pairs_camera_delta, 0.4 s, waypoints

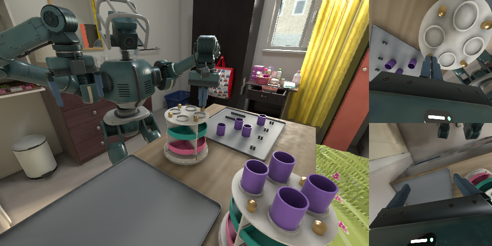R -327 -82 527, -1 89 45, 64 -34 69, 110. L 72 -78 658, -2 89 45, -94 -16 28, 4. Base. Camera 1240, 2 -89 -46

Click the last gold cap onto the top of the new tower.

R: position x=+0 y=+0 z=-1 | L: position x=+0 y=+4 z=+2 rotation rx=-0.1 ry=-0.3 rz=-0.2 grip=-4 | base forward=+0 left=+0 turn_left=+0.0
